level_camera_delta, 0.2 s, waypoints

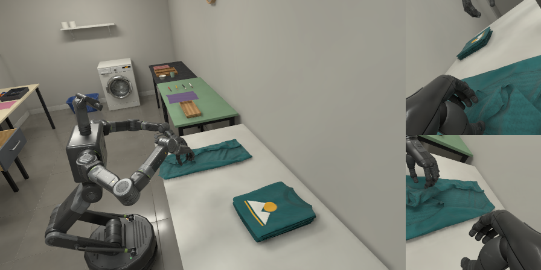R -168 825 1147, 5 100 7, 61 -8 79, 40, tips 15 20 124, 21 74 125, 4 74 125, -13 75 122, -28 77 109. L -227 952 1424, 26 94 -23, -71 34 61, 33, tips 15 -23 124, 21 -71 125, 4 -71 125, -12 -72 122, -28 -73 109. Base. Camera 1817, -4 50 87, 100 7 0

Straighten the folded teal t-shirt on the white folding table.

R500500500501500500500t500500500i500500500m500500500r500500500l500500500 L505524495501501501500t500500500i500501500m500501500r500501500l500500500
